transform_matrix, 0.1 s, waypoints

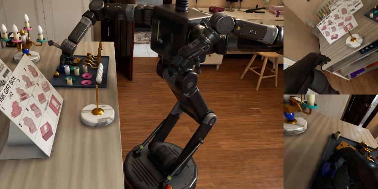R 470 -490 894, 29 -19 -94, -55 -84 0, 36, tips 15 22 124, 23 73 125, 6 73 125, -10 40 64, -21 39 58. L 236 340 1184, 1 0 -100, -94 34 -1, 96, tips 15 12 123, 21 -106 124, 4 -106 125, -13 -107 122, -28 -104 102. Base. Camera 906 1029 1652, -48 -70 -52, -84 54 5
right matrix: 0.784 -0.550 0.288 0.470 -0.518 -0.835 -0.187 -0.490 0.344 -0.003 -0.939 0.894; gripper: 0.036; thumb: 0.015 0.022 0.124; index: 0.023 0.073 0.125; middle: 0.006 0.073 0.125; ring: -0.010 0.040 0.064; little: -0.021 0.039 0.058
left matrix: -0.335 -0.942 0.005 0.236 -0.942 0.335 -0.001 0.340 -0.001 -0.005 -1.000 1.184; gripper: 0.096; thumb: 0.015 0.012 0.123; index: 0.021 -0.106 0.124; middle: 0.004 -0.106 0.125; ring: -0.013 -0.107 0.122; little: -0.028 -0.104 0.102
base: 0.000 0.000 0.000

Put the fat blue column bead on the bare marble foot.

right matrix: 0.788 -0.544 0.289 0.470 -0.512 -0.839 -0.185 -0.490 0.343 -0.002 -0.939 0.924; gripper: 0.021; thumb: 0.017 0.041 0.119; index: 0.022 0.062 0.123; middle: 0.006 0.062 0.122; ring: -0.010 0.040 0.059; little: -0.020 0.039 0.055
left matrix: -0.331 -0.944 0.004 0.236 -0.944 0.331 -0.001 0.340 0.000 -0.004 -1.000 1.185
base: 0.000 -0.001 0.000
